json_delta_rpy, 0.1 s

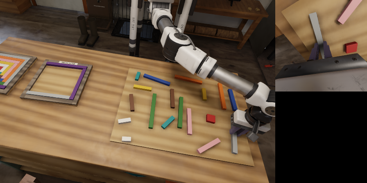R 774 401 28, -2 0 -100, -15 -99 0, 16. Base. Camera 1125 13 641, -61 -6 -79, -17 98 6

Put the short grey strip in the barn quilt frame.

{"arm": {"position": {"x": -0.1, "y": -2.2, "z": 9.0}, "grip": 0.08}}
